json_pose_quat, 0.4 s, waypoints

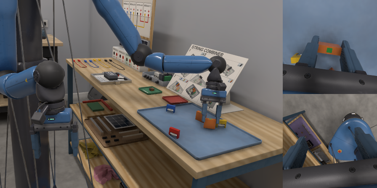R 359 -268 53, 11 -2 -99, -79 -61 -8, 94. L 639 276 48, 13 -32 -94, -92 -38 0, 43. Base. Camera 888 -737 472, -47 82 -32, 85 52 8
{"right": {"position": [0.359, -0.268, 0.053], "rotation": [0.015, -0.894, 0.443, -0.055], "gripper": 0.094}, "left": {"position": [0.639, 0.276, 0.048], "rotation": [0.096, 0.819, -0.546, 0.146], "gripper": 0.043}, "base": [0.000, 0.000, 0.000]}

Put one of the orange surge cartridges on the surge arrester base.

{"right": {"position": [0.359, -0.268, 0.054]}, "left": {"position": [0.612, 0.306, 0.092], "rotation": [0.022, 0.807, -0.553, 0.204], "gripper": 0.033}}
